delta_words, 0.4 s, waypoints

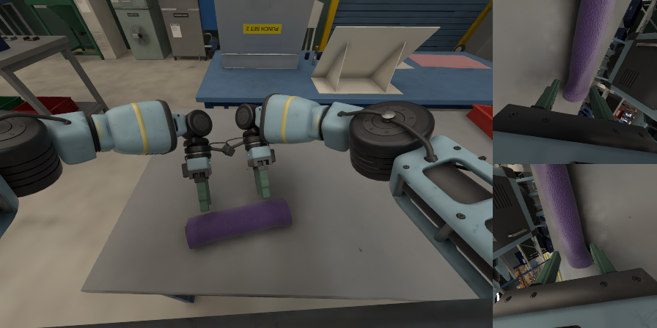R 47 417 271, 15 66 -73, -13 75 65, 56. L -108 420 235, 13 68 -72, 14 -73 -66, 56. Base. Head -3 48. Camera 477, 0 74 67, 100 0 0

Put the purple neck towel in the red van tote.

R left 1 up 40 away 9 tipaway 21 tipleft 4 L left 3 up 42 away 10 tipaway 21 tipleft 4 B500500500
